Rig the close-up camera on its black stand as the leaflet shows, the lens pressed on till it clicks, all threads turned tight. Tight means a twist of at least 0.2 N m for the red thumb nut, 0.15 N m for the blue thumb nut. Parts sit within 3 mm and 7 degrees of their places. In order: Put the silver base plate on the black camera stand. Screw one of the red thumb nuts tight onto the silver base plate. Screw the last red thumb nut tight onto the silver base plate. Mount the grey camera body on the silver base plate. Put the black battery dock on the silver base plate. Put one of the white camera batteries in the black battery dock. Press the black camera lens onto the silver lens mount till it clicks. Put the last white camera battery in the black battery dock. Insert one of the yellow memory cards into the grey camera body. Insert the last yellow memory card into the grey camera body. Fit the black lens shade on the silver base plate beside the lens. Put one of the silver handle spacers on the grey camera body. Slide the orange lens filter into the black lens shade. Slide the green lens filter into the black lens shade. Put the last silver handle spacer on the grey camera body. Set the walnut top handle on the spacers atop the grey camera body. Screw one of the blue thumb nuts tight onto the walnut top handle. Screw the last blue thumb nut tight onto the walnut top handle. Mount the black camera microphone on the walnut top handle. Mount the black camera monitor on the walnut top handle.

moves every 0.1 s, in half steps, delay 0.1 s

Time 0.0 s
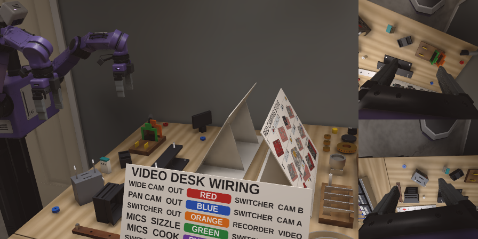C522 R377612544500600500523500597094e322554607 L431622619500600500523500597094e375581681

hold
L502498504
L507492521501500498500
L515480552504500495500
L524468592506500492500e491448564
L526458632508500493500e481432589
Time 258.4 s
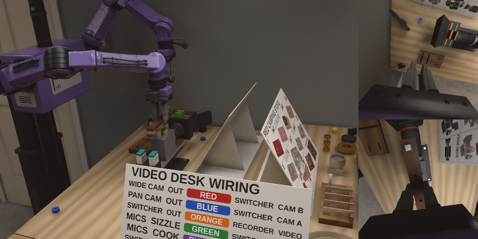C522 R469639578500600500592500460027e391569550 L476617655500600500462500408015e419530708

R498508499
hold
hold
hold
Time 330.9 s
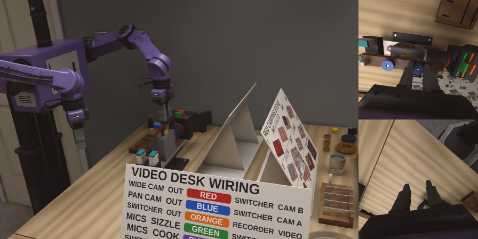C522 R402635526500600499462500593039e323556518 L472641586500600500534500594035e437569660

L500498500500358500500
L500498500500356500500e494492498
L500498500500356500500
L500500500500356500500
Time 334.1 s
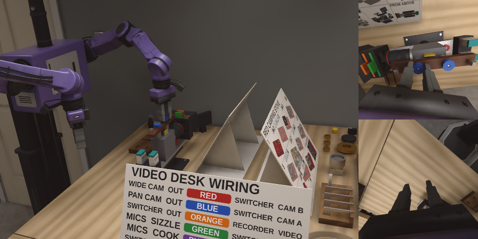C522 R402635526500600499462500593039e323556518 L472641586500600500419500441026e436567659

L500506500500652500500
L500506500500652500500e502504501
L498508499500650500500
L498508499500650500500
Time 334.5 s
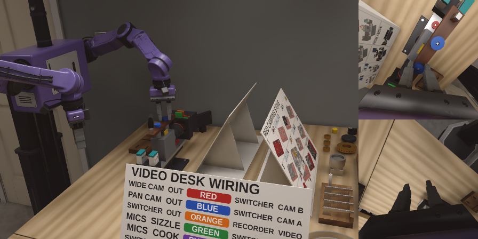C522 R402635526500600499462500593039e323556518 L472641586500600500401500513026e436568659

L498508499500642500500
L498508499500604500500
hold
hold
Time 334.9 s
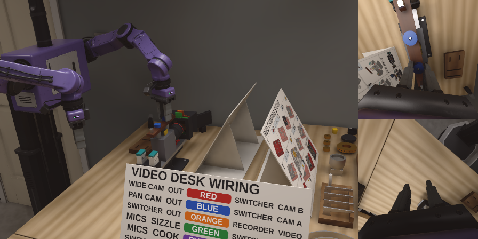C522 R402635526500600499462500593039e323556518 L472641586500600500435500576026e437568659

hold
hold
L497508500500526500500
L497508500500544500500
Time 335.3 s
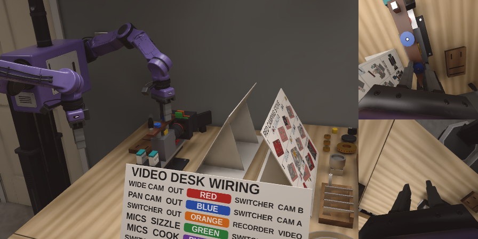C522 R402635526500600499462500593039e323556518 L472641586500600500438500579026e437568660

L497508500500544500500
hold
hold
hold
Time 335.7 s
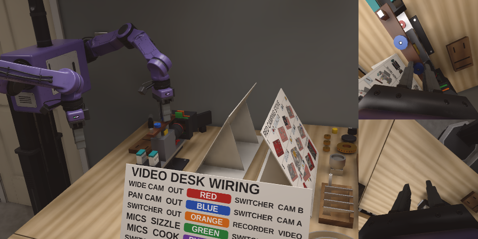C522 R402635526500600499462500593039e323556518 L472641585501600500456500590025e437568660

hold
L500508500502524501500
L500508500502544501500
L500508500500542500500
L500506500499524502500
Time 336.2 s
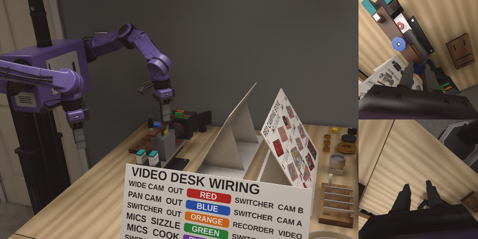C522 R402635526500600499462500593039e323556518 L472642585500600500466500594025e437569660

hold
hold
L500506500500502500500
hold
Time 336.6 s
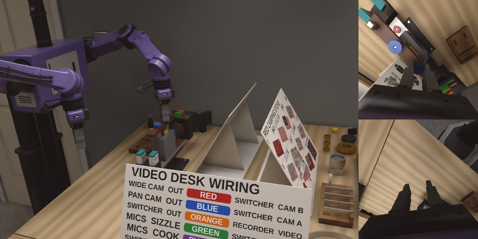C522 R402635526500600499462500593039e323556518 L472642585500600500476500597024e437569660

hold
L500504500500498500500
L500500500500494500500
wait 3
L500500500500498500515
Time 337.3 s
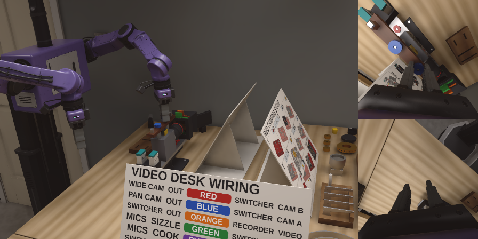C522 R402635526500600499462500593039e323556518 L472642585500600500474500597024e437569660

hold
hold
hold
L499496502
L499484502
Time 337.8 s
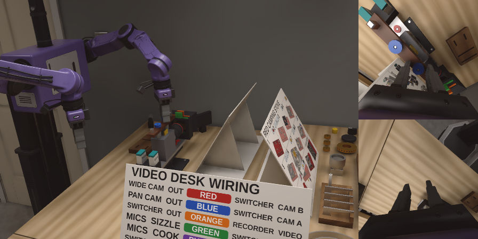C522 R402635526500600499462500593039e323556518 L472642585500600500473500596039e437569660

L500466500
L500438500
L500418500
L499408502
